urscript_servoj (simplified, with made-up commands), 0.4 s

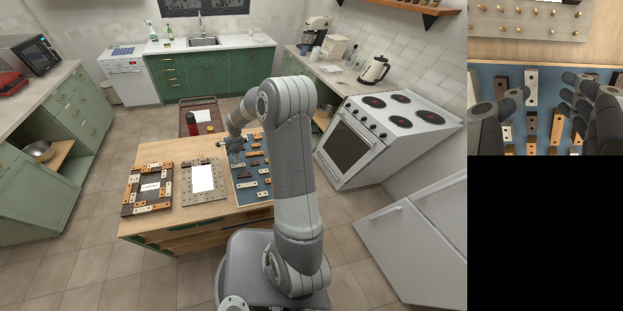R joints -14 36 6 102 -17 46 -3, 593 180 86, 4 1 -100, 97 24 4, 49, tips 0 -37 176, 30 35 178, 0 35 178, -30 36 178. Torso joints 831. Base. Camera 16 160 814, 63 3 -78, 4 -100 0
servoj([-0.2491, 0.6247, 0.0981, 1.7870, -0.3002, 0.8018, -0.0570])
rq_move(172)
set_thumb([0.000, -0.037, 0.176])
set_index([0.030, 0.035, 0.178])
set_middle([0.000, 0.035, 0.178])
set_ring([-0.030, 0.036, 0.178])
set_torso([0.831])
set_base([0.000, 0.000, 0.0000])

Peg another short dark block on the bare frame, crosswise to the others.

servoj([-0.0710, 0.5963, 0.0982, 1.8560, -0.2768, 0.7630, -0.2224])
set_middle([0.000, 0.036, 0.178])
